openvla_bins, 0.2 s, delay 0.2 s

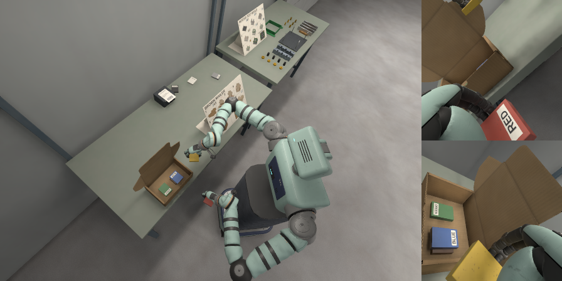R -102 90 1172, -12 48 87, -99 1 -14, 50, tips 12 3 105, 17 66 105, 3 67 106. L -4 333 1163, -11 48 87, 86 48 -15, 50, tips 12 -5 105, 18 -68 106, 4 -68 105. Base. Camera 2045, 11 -48 -87

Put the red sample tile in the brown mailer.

128 128 128 128 128 128 113 128 128 128 128 128 128 128 128 128 128 128 128 128 128 128 112 128 128 128 128 128 128 128 128 128 140 134 130
